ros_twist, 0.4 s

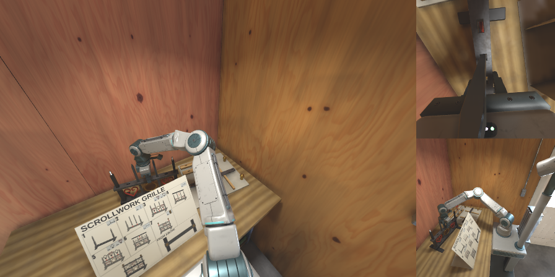R 656 62 156, 1 1 -100, -97 23 -1, 31. Base. Camera -2 99 789, 69 -48 -54, -57 -82 0

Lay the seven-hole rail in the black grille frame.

twist: {linear: {x: 0.000, y: 0.000, z: -0.009}, angular: {x: 0.00, y: 0.00, z: 0.00}}
gripper: {position: 0.050}
cmd_vel: {linear: {x: 0.000, y: 0.000}, angular: {z: 0.000}}
